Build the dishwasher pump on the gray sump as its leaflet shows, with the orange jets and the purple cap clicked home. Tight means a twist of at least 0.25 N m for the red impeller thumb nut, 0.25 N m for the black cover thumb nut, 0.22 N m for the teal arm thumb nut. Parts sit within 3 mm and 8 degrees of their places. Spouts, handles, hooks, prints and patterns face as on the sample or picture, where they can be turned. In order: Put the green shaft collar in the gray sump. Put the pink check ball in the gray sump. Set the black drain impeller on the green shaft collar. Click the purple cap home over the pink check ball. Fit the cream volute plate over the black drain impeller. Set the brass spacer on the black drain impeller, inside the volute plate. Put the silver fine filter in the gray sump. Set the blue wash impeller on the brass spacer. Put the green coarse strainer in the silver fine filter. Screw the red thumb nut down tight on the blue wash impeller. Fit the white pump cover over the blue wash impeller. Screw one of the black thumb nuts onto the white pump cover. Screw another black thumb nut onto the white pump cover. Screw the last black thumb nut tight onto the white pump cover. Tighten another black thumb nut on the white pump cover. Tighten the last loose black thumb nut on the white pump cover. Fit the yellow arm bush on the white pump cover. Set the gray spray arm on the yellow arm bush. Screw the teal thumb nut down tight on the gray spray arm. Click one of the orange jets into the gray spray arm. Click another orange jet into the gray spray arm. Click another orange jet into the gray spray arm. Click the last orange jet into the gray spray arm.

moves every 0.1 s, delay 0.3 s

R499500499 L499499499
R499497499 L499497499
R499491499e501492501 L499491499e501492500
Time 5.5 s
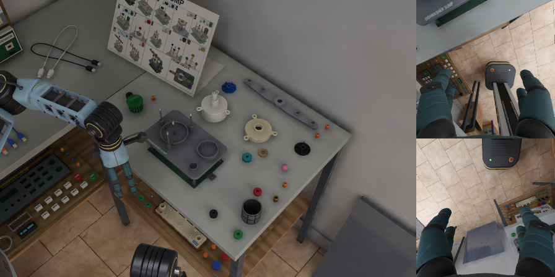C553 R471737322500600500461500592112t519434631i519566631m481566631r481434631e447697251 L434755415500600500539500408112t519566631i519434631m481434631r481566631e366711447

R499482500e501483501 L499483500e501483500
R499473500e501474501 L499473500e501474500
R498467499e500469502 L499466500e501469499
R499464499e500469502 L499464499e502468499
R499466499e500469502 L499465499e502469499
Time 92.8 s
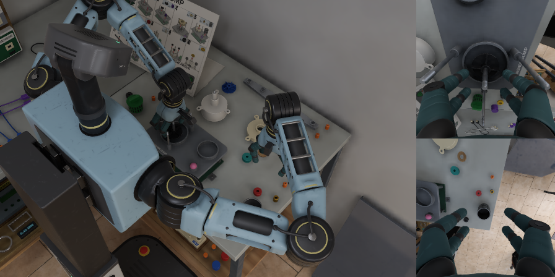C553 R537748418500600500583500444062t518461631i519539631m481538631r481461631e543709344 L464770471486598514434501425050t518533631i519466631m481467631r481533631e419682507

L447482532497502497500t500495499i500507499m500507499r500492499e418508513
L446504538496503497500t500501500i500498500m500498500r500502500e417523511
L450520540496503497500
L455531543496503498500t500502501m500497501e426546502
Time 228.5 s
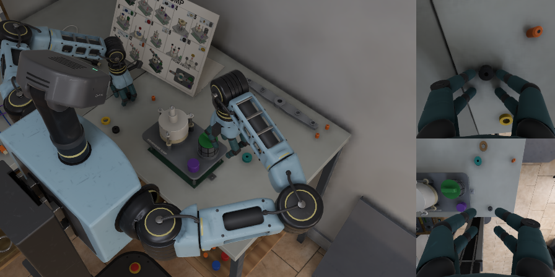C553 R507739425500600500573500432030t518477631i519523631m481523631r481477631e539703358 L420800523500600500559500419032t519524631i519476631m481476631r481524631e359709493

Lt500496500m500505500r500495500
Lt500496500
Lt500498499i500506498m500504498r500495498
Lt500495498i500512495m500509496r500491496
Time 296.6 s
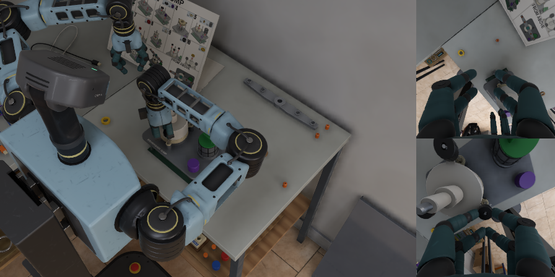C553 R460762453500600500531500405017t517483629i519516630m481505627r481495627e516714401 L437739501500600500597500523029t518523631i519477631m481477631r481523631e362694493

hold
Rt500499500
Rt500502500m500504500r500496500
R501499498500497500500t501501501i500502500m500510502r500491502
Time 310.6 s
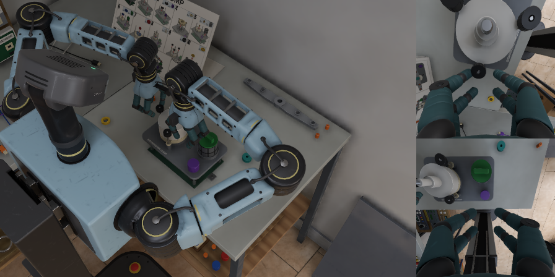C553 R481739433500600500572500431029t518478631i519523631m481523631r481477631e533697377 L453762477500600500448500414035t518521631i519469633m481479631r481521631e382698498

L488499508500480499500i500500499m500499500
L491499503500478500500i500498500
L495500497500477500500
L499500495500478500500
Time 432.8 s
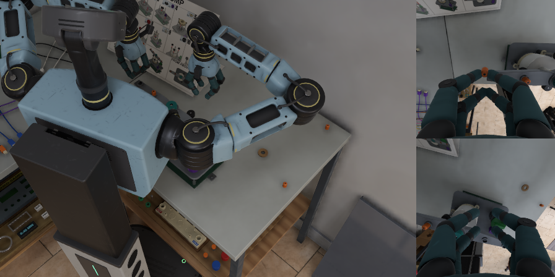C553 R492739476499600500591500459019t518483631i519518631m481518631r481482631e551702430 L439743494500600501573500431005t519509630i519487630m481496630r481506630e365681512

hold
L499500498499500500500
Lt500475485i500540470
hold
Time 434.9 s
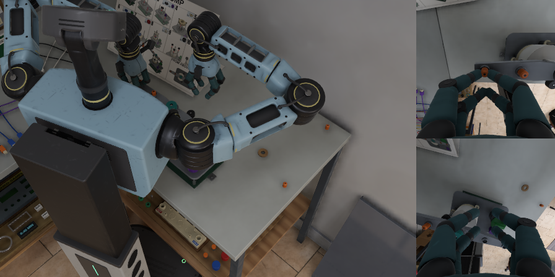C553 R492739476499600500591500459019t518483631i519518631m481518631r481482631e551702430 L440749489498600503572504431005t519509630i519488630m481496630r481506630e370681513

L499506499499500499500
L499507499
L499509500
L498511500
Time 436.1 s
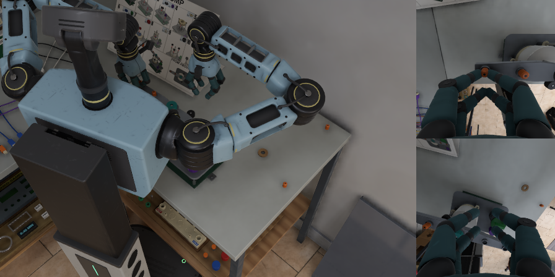C553 R493739476499600500591500459019t518483631i519518631m481518631r481482631e551703430 L440750489501600502572500431005t519509629i519488630m481496630r481506630e368683513

L499498498502500503500t500478487i500535477m500533474r500467475
L500497498502500504500t500490496i500516493m500516492r500485492
Lt500501500i500499500m500499500r500501500
Lt500503500i500497500m500497500r500503500
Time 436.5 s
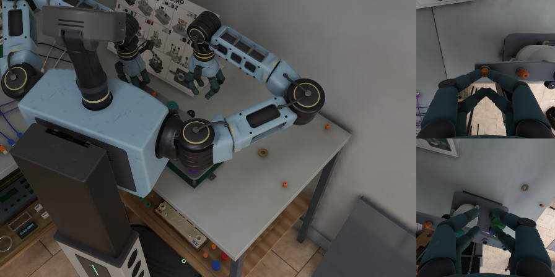C553 R492739476499600500591500459019t518483631i519518631m481518631r481482631e551702430 L440750489501600502572501431005t519509629i519488630m481496630r481506630e369682513

Lt500504500i500496500m500496500r500504500
Lt500507500i500494500m500489500r500508500
Lt500507501r500508500
Lt500504501i500499500m500492500
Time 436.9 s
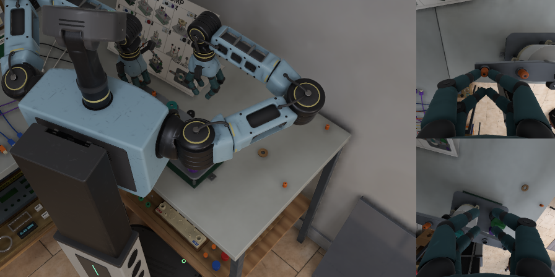C553 R493739476499600500591500459019t518483631i519518631m481518631r481482631e551702430 L440750489498600503572504431011t519512630i519484631m481493631r481508630e370682513

Lt500501501i500502500m500496500r500504501
L499498499499500498500m500498500
L499495500497500497500
L498492500495500495500
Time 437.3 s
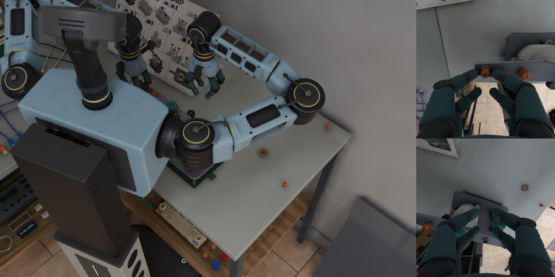C553 R492739476499600500591500459019t518483631i519518631m481518631r481482631e551702430 L440750489497600503572504431022t519518631i519480631m481484631r481516630e370682513

L498490500493500494500
L498489501494500495500
L498489503496500496500
L498492503
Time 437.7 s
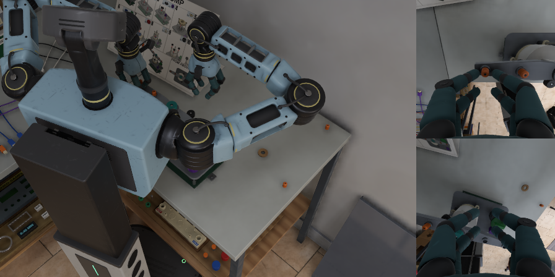C553 R493739476499600500591500459019t518483631i519518631m481518631r481482631e551702430 L440748489500600501572501431019t519518631i519482631m481483631r481518631e368682513

hold
hold
hold
L500498498t500497500i500503500m500502500r500497500
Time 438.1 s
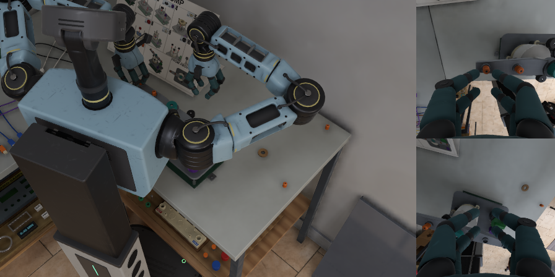C553 R492739476499600500591500459019t518483631i519518631m481518631r481482631e551702430 L439745490505600496572493431019t519518631i519482631m481483631r481518631e363684512

L501498498500500501500t500495498i500507498m500508498r500491497
Lt500496500i500504500m500504500r500495500
Lt500496500i500504500m500504500r500495500
L500499499t500497501m500503501r500497501
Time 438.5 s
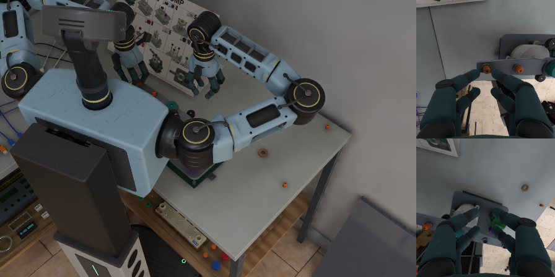C553 R492739476499600500591500459019t518483631i519518631m481518631r481482631e551702430 L439744490505600495572493431014t519515631i519485631m481485631r481515631e363684512

Lt500496501i500503501m500504501r500496501
Lt500496500i500504500m500504500r500495500
Lt500495500i500504500m500505500r500495500
Lt500494500i500505500m500505500r500496500
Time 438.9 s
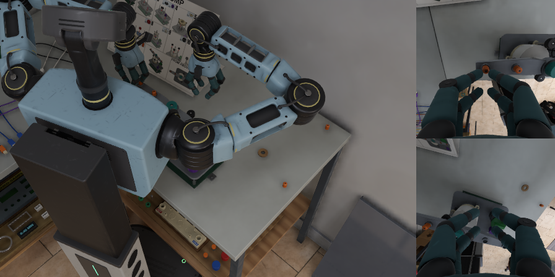C553 R492739476499600500591500459019t518483631i519518631m481518631r481482631e551702430 L440744490504600495572494431006t519511631i519489631m481489631r481510631e364683512

L500500499t500496500i500504500
L500504499t500495497i500507497m500508496r500491496
L499507499t500490495i500515493m500516492r500483492
L498510500t500496498i500506498m500507497r500493497
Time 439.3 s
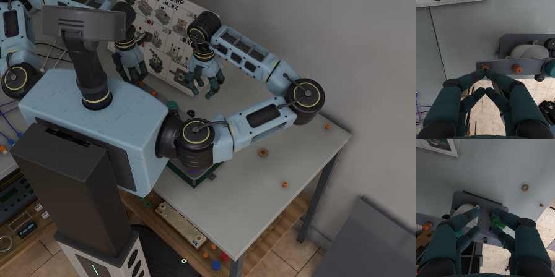C553 R492739476499600500591500459019t518483631i519518631m481518631r481482631e551702430 L440744490504600495572494431000t519506632i519492631m481493632r481507632e364683512

L498511500i500505498
L499512500t500486493i500521488m500522488r500477487
L499513500t500482490i500527484m500528483r500471482
L498515500t500486493i500521489m500522488r500477487
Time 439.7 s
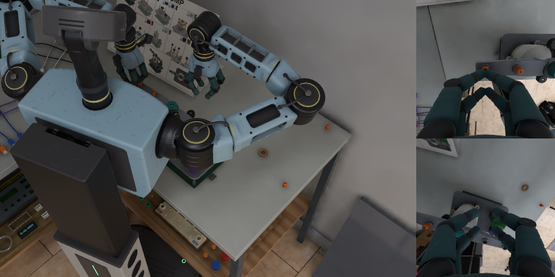C553 R492739476499600500591500459019t518483631i519518631m481518631r481482631e551702430 L439747490504600495572494431000t519505631i519493631m481494631r481506632e364684513

L498516501t500490496i500515493m500515492r500484492
L498516501t500495499i500509497m500509496r500490496
Li500509496
L498515501498500502500
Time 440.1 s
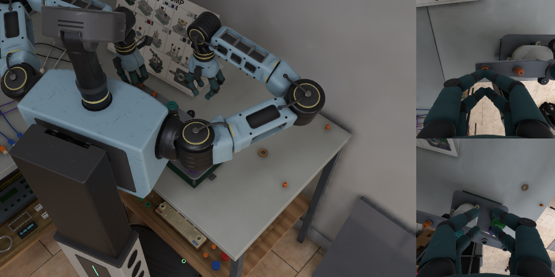C553 R492739475499600500591500459019t518483631i519518631m481518631r481482631e551702430 L440748490506600497572494431000t519504630i519493631m481494631r481505632e363685513

L498513501
L498504501
L498495500e503495499
L499490499
L499487498t500495498i500509497r500490495
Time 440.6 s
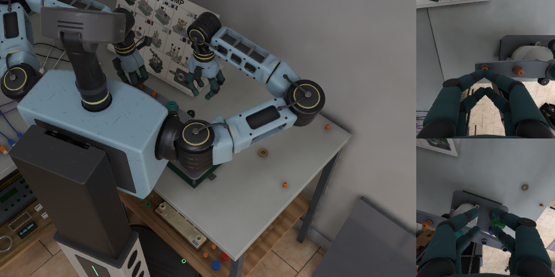C553 R492739475499600500591501459019t518483631i519518631m481518631r481482631e551703430 L440748490507600497571493430000t519504630i519492631m481494631r481505632e363685513

L499488498t500498499i500505498m500505497r500495497
L499490497t500505499i500498499m500497498r500503498
Lt500510500i500493500m500492499r500509499
Li500493500m500492500r500509499
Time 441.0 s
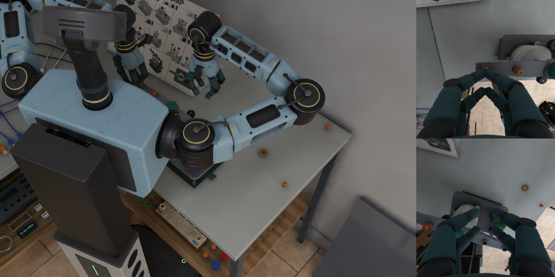C553 R493739476499600499591500459019t518483631i519518631m481518631r481482631e551703430 L440746490505600495572493431000t519505631i519493631m481494632r481505632e363684512

hold
hold
Lt500501500
Li500499500
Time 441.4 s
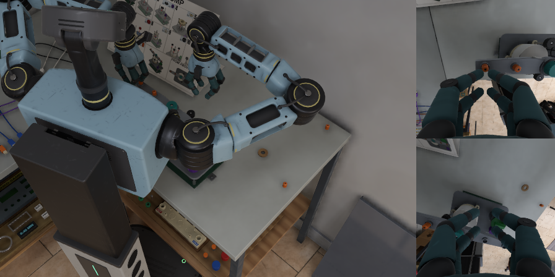C553 R492739476499600500591500459019t518483631i519518631m481518631r481482631e551702430 L440744490504600495572493431010t519514631i519487631m481487631r481513631e364683512

hold
R501499499500501500500 L499499500
R506497500500506500500 L495494503500499500500
R514496500500513500500t500498500i500501500m500501500r500499500 L490488507500496500500
R527502501500524500500 L478487515501492501500
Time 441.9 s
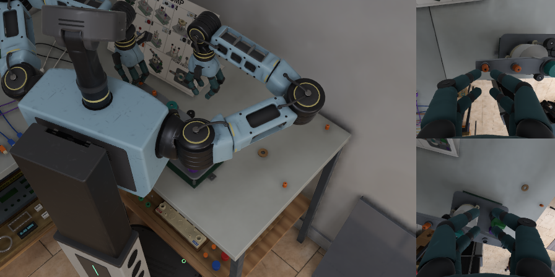C553 R492739476499600500591500459019t518483631i519518631m481518631r481482631e551702430 L440744490504600495572493431014t519515631i519485631m481485631r481515631e364683512

R538512502500534500500 L467489523502487502500
R547521503500542500500 L457493531502484503500
R552527503500547499500 L452496535502482503500
R554529503500549499500 L452498535502482503500e456514480
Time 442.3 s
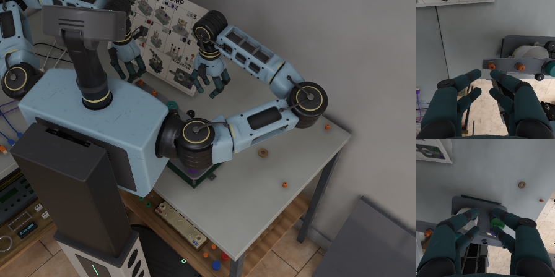C553 R499740476499600500581501441022t518481631i519519631m481519631r481482631e553703425 L434740494504600496576494436014t519515631i519485631m481485631r481515631e357683510

R555530503500549499500 L455499532502483503500e463512480
R556530503500549499500 L464499526502487503500
R556530503500549499500 L474499518501490503500
R556530504500550499500 L485499511
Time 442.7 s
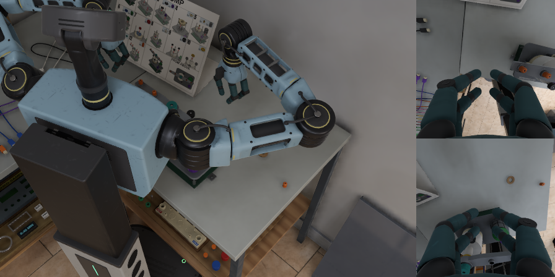C553 R516748478498600500541500409022t518481631i519519631m481519631r481482631e556706413 L420739505502600498587497452014t519515631i519485631m481485631r481515631e342688504

R556530504500550499500
R556530504500550499500 L497500501501499501500
R556530503500549499500
R556530503500549499500
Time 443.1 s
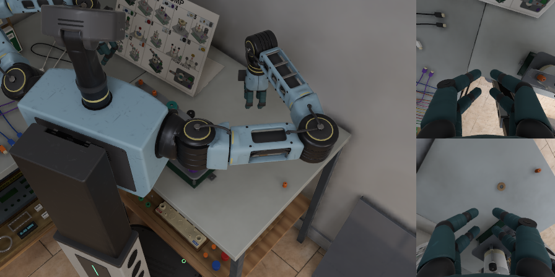C553 R534758479498600500488500401022t518481631i519519631m481519631r481482631e557709406 L413739511500600499591499459014t519515631i519485631m481485631r481515631e338690502

R556530503500550499500
R556530504500550498500
R556530504500550498500e499505506
R555530504500549498500e499505511
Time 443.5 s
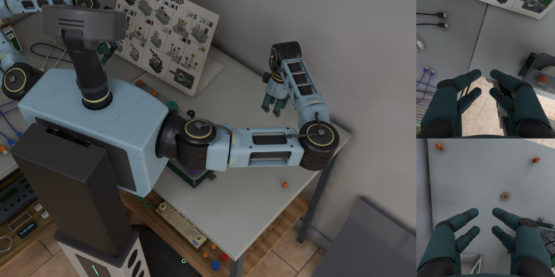C553 R552768480498600500439499421022t518481631i519519631m481519631r481481631e557711403 L413739511500600500591500459014t519515631i519485631m481485631r481515631e338690501

R555529504501549499500
R555529505501549499500
R555529505501549499500
R552528504500547499500
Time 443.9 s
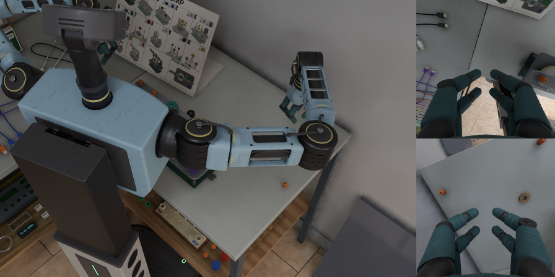C553 R570777481499600500407499464022t518481631i519519631m481519631r481481631e556713406 L413739511500600500591500459014t519515631i519485631m481485631r481515631e338690501

R547525504500543499500
R537520503500535498500
R527514502500526498500
R515508501
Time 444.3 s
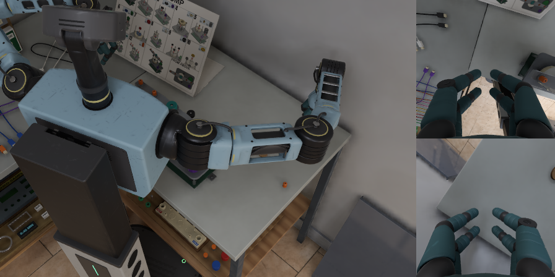C553 R587786482499600500401499515022t518481631i519519631m481519631r481481631e555717414 L413739511500600500591500459014t519515631i519485631m481485631r481515631e338690501

R507503500501507499500
L499499499
hold
R499499500
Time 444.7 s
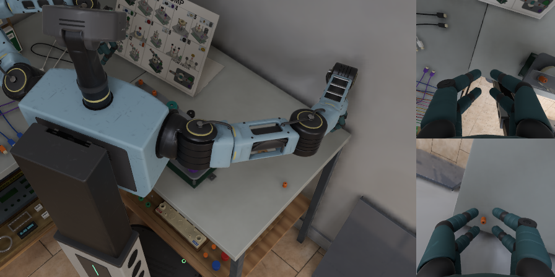C553 R594790483500600500407500537022t518481631i519519631m481519631r481481631e554719419 L413739511500600500591500459014t519515631i519485631m481485631r481515631e338690501

hold
R500503500
R501510501
R502516501
R502519501
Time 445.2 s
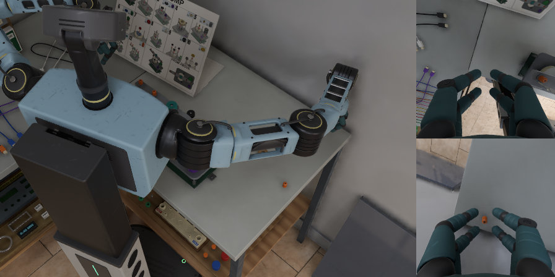C553 R594790483500600501407500537022t518481631i519519631m481519631r481481631e554719419 L413739511500600500591500459014t519515631i519485631m481485631r481515631e338690501

R501518500
R500516499
R499512499
hold
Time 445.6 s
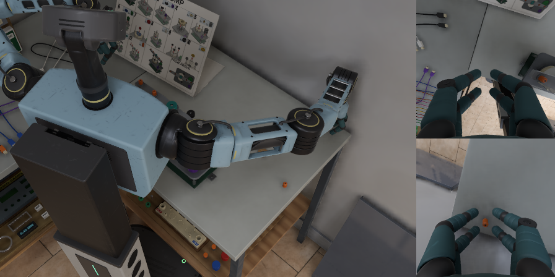C553 R595796484500600500407500537022t518481631i519519631m481519631r481481631e552721422 L413739511500600500591500459014t519515631i519485631m481485631r481515631e338690501

hold
hold
Rt500505500i500495500m500495500r500504500
hold
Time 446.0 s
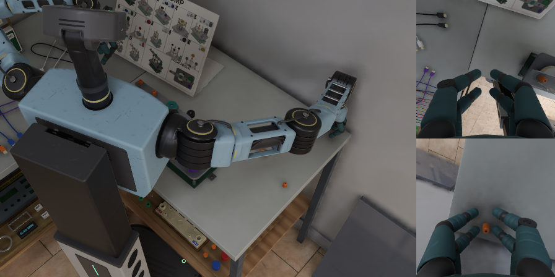C553 R595799483500600500407500537022t518481631i519519631m481519631r481481631e552723423 L413739511500600500591500459014t519515631i519485631m481485631r481515631e338690501

Rt500505500i500495500m500495500r500504500
Rt500505500i500495500m500495500r500504500
Rt500505500i500495500m500495500r500504500
Rt500505500i500495500m500495500r500504500
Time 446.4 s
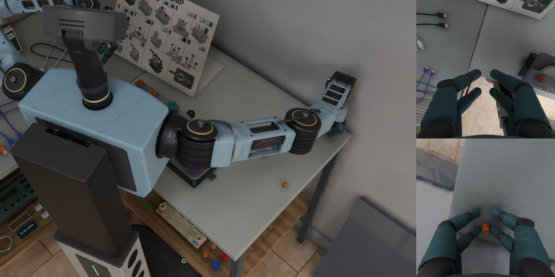C553 R595799484500600500407500537013t518485631i519515631m481515631r481485631e552723423 L413739511500600500591500459014t519515631i519485631m481485631r481515631e338690501

Rt500505500i500495500m500500499r500499500
Rt500505500i500495500m500500499
Rt500503500m500497499r500502500
Rt500506497i500490495m500486495r500513495
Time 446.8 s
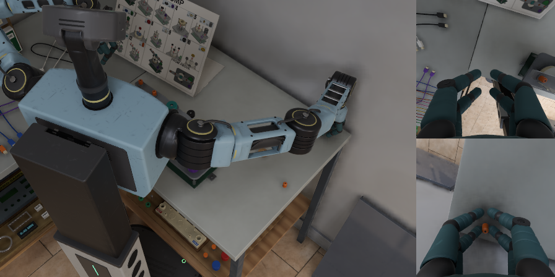C553 R595799484500600501407500537002t518491631i519509631m481512632r481486631e552723423 L413739511500600500591500459014t519515631i519485631m481485631r481515631e338690501

Rt500515491i500476485m500472486r500528486
Rt500518489i500472481m500469482r500531482
Rt500510494i500482489m500478489r500522489
Rt500503498i500492496m500488495r500513495
